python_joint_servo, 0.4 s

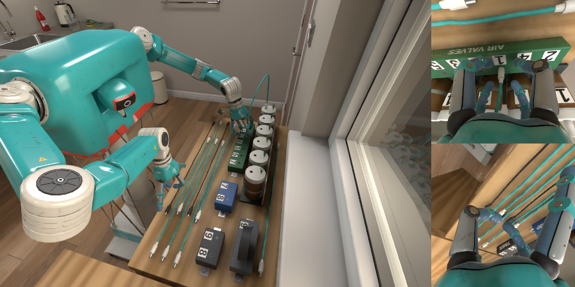R joints 74 47 -92 125 64 -74 100, 336 -148 77, 11 0 -99, 99 -2 11, 7, tips 0 -11 110, 95 0 109, 0 9 109, -92 0 112. L joints 39 43 -42 100 45 -85 -3, 507 246 65, 31 -4 -95, -58 78 -23, 52, tips 0 31 123, 31 0 123, 0 -35 123, -30 0 123. Torso joints 472. Base. Camera 628 -539 672, -24 72 -66, 96 29 -4
right.servo_j([1.297, 0.813, -1.600, 2.190, 1.119, -1.290, 1.740])
right.gripper.move(0.007)
right.move_thumb(0.000, -0.011, 0.110)
right.move_index(0.095, 0.000, 0.109)
right.move_middle(0.000, 0.009, 0.109)
right.move_ring(-0.092, 0.000, 0.112)
left.servo_j([0.678, 0.743, -0.725, 1.752, 0.783, -1.476, -0.055])
left.gripper.move(0.052)
left.move_thumb(0.000, 0.031, 0.123)
left.move_index(0.031, 0.000, 0.123)
left.move_middle(0.000, -0.035, 0.123)
left.move_ring(-0.030, 0.000, 0.123)
torso.move(0.472)
base.move(0.000, 0.000, 0.000)

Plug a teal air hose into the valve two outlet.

right.servo_j([1.262, 0.786, -1.641, 2.138, 1.060, -1.250, 1.733])
right.gripper.move(0.009)
right.move_thumb(0.000, -0.011, 0.111)
right.move_index(0.097, 0.000, 0.109)
right.move_middle(0.000, 0.011, 0.111)
right.move_ring(-0.095, 0.000, 0.109)
left.servo_j([0.563, 0.899, -0.669, 2.047, 0.823, -1.451, -0.090])
left.gripper.move(0.073)
left.move_thumb(0.000, 0.043, 0.123)
left.move_index(0.043, 0.000, 0.123)
left.move_middle(0.000, -0.043, 0.124)
left.move_ring(-0.042, 0.000, 0.123)
